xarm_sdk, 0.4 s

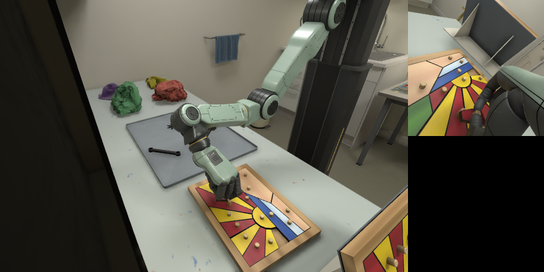R 661 188 70, 0 7 -100, -22 97 7, 0, tips 22 42 128, 25 68 130, 8 54 76, -13 51 68. Base. Camera 940 547 566, -44 -73 -53, -85 52 -2
arm.set_servo_cartesian([660.5, 187.6, 69.8, 176.0, 1.1, -167.1])
arm.set_gripper_position(0)
arm.move_thumb(22.0, 42.0, 128.0)
arm.move_index(24.5, 67.5, 130.4)
arm.move_middle(8.3, 53.9, 75.6)
arm.move_ring(-13.5, 51.1, 67.7)
base.move(0.0, 0.0, 0.0)

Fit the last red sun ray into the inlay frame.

arm.set_servo_cartesian([623.4, 277.1, 67.3, 175.6, 0.9, -150.4])
arm.move_thumb(23.2, 49.6, 124.0)
arm.move_index(25.6, 59.4, 126.2)
arm.move_middle(8.3, 53.6, 76.2)
arm.move_ring(-13.5, 51.1, 67.6)
